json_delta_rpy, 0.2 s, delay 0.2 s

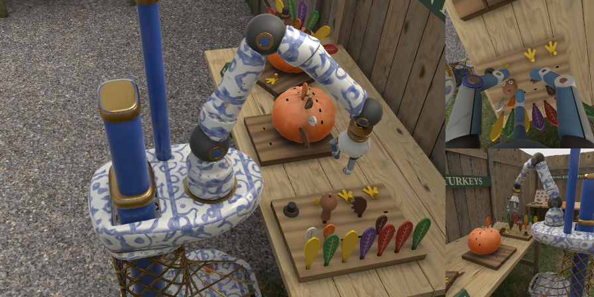R 461 -47 244, 7 28 -96, 67 -73 -16, 41, tips 0 -29 147, 24 14 146, -25 14 147. Base. Camera -123 -958 1230, 16 72 -68, 98 -22 0

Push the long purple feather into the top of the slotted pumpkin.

{"arm": {"position": {"x": -0.2, "y": -31.0, "z": -2.6}, "rotation": {"roll": -2.4, "pitch": 0.4, "yaw": -8.1}}}
